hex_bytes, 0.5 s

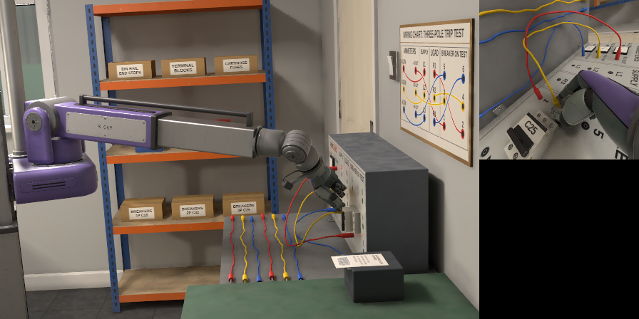R 255 461 1686, 66 70 -27, 2 34 94, 0, tips 15 36 121, 16 63 122, 7 33 70, -8 29 65, -18 31 57. Base. Camera 1391, -1 18 98, 100 5 0

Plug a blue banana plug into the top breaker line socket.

800800800800800800E917FF7BE80D80382F7FF7F48268C57F380C87E7F8810888800800800
